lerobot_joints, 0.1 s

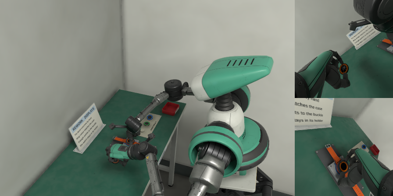R joints 90 13 -91 89 56 -114 139, 512 -30 29, 0 3 -100, 41 -91 -2, 25, tips 15 19 107, 16 74 108, 6 45 63, -10 43 56, -22 42 51. L joints 29 68 -27 142 21 -68 60, 488 199 114, 36 -2 -93, -93 5 -36, 21, tips 16 -22 107, 17 -70 109, 6 -45 63, -10 -43 56, -22 -42 50. Torso joints 184. Base. Camera 37 1015 1048, 29 -79 -54, -94 -35 1
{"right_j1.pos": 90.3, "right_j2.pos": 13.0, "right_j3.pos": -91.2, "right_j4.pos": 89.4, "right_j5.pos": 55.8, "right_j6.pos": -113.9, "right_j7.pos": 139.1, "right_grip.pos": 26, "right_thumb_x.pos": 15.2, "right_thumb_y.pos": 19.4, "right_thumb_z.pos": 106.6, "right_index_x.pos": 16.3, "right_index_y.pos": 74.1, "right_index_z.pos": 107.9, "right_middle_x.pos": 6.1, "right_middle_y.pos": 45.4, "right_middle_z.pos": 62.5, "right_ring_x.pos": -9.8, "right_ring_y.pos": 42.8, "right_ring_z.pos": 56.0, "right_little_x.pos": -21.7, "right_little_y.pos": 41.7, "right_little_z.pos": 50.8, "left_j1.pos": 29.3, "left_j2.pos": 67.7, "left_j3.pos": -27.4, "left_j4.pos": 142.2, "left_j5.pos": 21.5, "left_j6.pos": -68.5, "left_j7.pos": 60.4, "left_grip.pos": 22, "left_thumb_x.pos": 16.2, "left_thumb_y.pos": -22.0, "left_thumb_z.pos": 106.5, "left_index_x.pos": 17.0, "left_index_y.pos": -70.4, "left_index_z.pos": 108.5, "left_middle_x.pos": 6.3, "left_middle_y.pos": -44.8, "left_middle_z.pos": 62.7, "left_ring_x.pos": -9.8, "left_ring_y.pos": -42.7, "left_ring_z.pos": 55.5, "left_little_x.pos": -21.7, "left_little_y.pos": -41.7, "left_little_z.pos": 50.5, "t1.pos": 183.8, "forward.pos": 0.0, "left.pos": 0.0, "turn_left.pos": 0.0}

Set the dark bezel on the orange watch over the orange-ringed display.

{"right_j1.pos": 89.9, "right_j2.pos": 11.2, "right_j3.pos": -90.5, "right_j4.pos": 85.9, "right_j5.pos": 58.5, "right_j6.pos": -116.3, "right_j7.pos": 144.1, "right_grip.pos": 11, "right_thumb_x.pos": 17.2, "right_thumb_y.pos": 25.4, "right_thumb_z.pos": 105.6, "right_index_x.pos": 17.4, "right_index_y.pos": 67.4, "right_index_z.pos": 106.2, "right_middle_x.pos": 6.2, "right_middle_y.pos": 45.1, "right_middle_z.pos": 62.9, "right_ring_x.pos": -10.0, "right_ring_y.pos": 42.6, "right_ring_z.pos": 55.9, "right_little_x.pos": -21.3, "right_little_y.pos": 41.8, "right_little_z.pos": 50.7, "left_j1.pos": 29.3, "left_j2.pos": 67.8, "left_j3.pos": -27.4, "left_j4.pos": 142.2, "left_j5.pos": 21.5, "left_j6.pos": -68.5, "left_j7.pos": 60.4, "left_grip.pos": 6, "left_thumb_x.pos": 15.5, "left_thumb_y.pos": -25.4, "left_thumb_z.pos": 104.9, "left_index_x.pos": 17.9, "left_index_y.pos": -63.5, "left_index_z.pos": 105.8, "left_middle_x.pos": 6.3, "left_middle_y.pos": -44.8, "left_middle_z.pos": 62.6, "left_ring_x.pos": -10.0, "left_ring_y.pos": -42.4, "left_ring_z.pos": 55.6, "left_little_x.pos": -21.4, "left_little_y.pos": -41.7, "left_little_z.pos": 50.5, "t1.pos": 183.8, "forward.pos": -0.2, "left.pos": -0.1, "turn_left.pos": 0.0}
